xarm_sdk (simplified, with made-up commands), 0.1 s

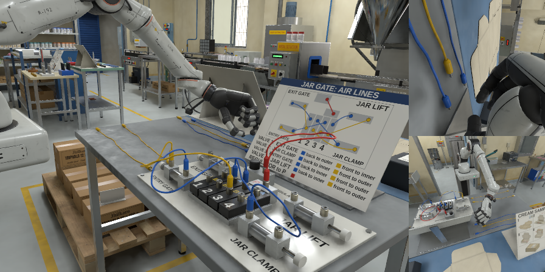R 819 -143 68, -12 -78 -61, 99 -13 -3, 12, tips 24 43 154, 24 91 157, 9 62 105, -14 57 93, -30 56 85. Base. Camera -2 -849 390, 63 72 -29, 76 -65 2
arm.set_servo_cartesian([819.5, -142.8, 68.2, -177.0, 52.4, 84.8])
arm.set_gripper_position(76)
arm.move_thumb(24.2, 43.0, 154.3)
arm.move_index(24.5, 91.2, 156.8)
arm.move_middle(9.1, 61.8, 105.4)
arm.move_ring(-13.8, 57.2, 93.3)
arm.move_little(-30.3, 55.7, 84.7)
base.move(0.0, 0.0, 0.0)

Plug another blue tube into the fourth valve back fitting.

arm.set_servo_cartesian([825.1, -143.8, 45.0, -180.0, 54.8, 83.7])
arm.set_gripper_position(72)
arm.move_thumb(24.2, 43.2, 154.3)
arm.move_index(24.4, 91.1, 156.7)
arm.move_middle(9.0, 62.1, 105.0)
arm.move_ring(-13.8, 57.3, 93.5)
arm.move_little(-30.1, 55.7, 84.7)
base.move(-0.1, -0.1, 0.0)
